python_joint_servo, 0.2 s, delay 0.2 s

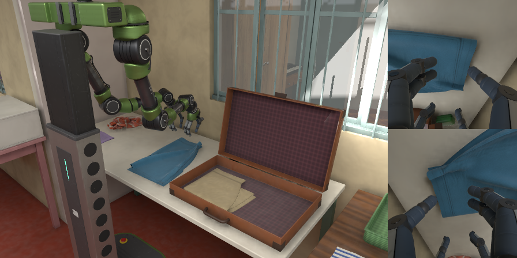R joints -17 15 80 -10 -55 -155, 612 -64 902, 1 11 -99, -100 5 0, 49, tips 0 -34 146, 12 32 147, -12 32 147. L joints -16 15 79 -9 -55 -156, 612 64 902, -1 -11 -99, 100 5 -1, 49, tips 0 34 145, 12 -33 146, -12 -32 147. Torso joints 748. Base. Camera -764 -1273 1699, 69 60 -39, 65 -76 -2
right.servo_j([-0.289, 0.259, 1.389, -0.169, -0.959, -2.709])
right.gripper.move(0.049)
right.move_thumb(0.000, -0.034, 0.146)
right.move_index(0.012, 0.032, 0.147)
right.move_middle(-0.012, 0.032, 0.147)
left.servo_j([-0.286, 0.267, 1.378, -0.158, -0.965, -2.721])
left.gripper.move(0.049)
left.move_thumb(0.000, 0.034, 0.145)
left.move_index(0.012, -0.033, 0.146)
left.move_middle(-0.012, -0.032, 0.147)
torso.move(0.748)
base.move(0.000, 0.000, 0.000)

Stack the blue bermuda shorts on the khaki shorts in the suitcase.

right.servo_j([-0.283, 0.300, 1.302, -0.163, -0.927, -2.717])
right.move_index(0.012, 0.033, 0.147)
right.move_middle(-0.012, 0.033, 0.147)
left.servo_j([-0.279, 0.304, 1.296, -0.155, -0.930, -2.729])
left.move_thumb(0.000, 0.033, 0.145)
